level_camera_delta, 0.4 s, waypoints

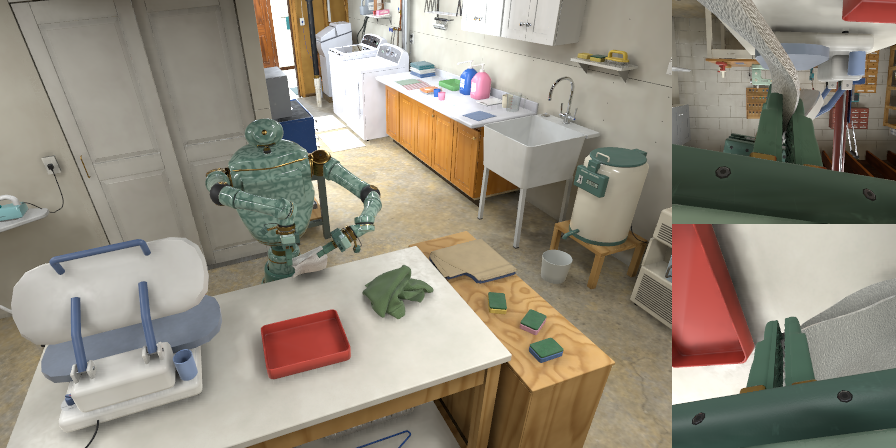R -256 957 1350, -2 98 -21, -24 20 95, 4. L -138 948 1380, -87 39 -30, 24 -20 -95, 5. Base. Camera 1162, -4 51 86, 100 8 0

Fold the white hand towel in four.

R508503471492500498496 L508501470492499497499 B500500500
